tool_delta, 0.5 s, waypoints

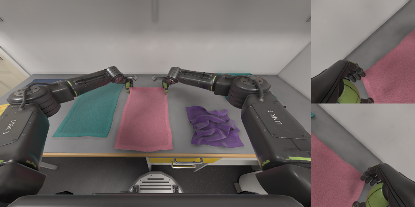R 68 492 563, -1 100 4, -10 -4 99, 54, tips 15 12 124, 21 81 126, 4 81 125, -13 82 122, -28 84 109. L -181 489 565, 1 100 4, -10 4 -99, 54, tips 15 -12 124, 21 -81 125, 4 -81 125, -13 -82 122, -28 -84 109. Base. Head 0 49. Camera 1346, 0 75 66, 100 0 0

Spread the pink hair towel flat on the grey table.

R501490528504500500501t500500500i500500500m500500500r500500500l500500500 L500509529497500500501t500500500i500500500m500500500r500500500l500500500 B500500500 E500500
